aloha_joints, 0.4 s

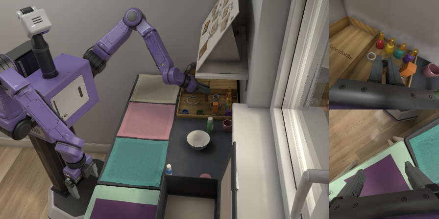R joints 170 0 -7 119 18 -59 8, 427 -284 889, 0 0 -100, 0 100 0, 94. L joints 147 44 13 112 -110 -67 -47, 593 436 870, 62 54 -56, 66 -75 1, 14. Torso joints 592. Base. Camera 1075 -710 1829, -41 63 -66, 87 49 -7
[2.572, 0.771, 0.233, 1.951, -1.914, -1.173, -0.820, 0.15, 2.960, -0.008, -0.118, 2.076, 0.315, -1.035, 0.139, 1.00, 0.592, 0.000, 0.000, 0.000]

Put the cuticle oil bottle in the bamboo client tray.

[2.515, 0.784, 0.212, 1.796, -1.873, -1.152, -0.865, 0.12, 2.959, -0.008, -0.118, 2.076, 0.315, -1.035, 0.139, 1.00, 0.592, 0.000, 0.000, 0.001]
